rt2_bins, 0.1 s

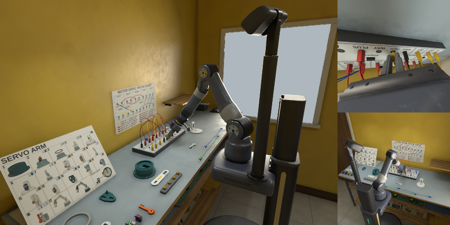R 556 -73 58, 52 33 -79, -54 84 0, 11. Base. Camera -106 1036 606, 49 -83 -27, -87 -50 -3

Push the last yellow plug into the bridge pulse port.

0 128 128 126 128 128 128 255 128 128 128
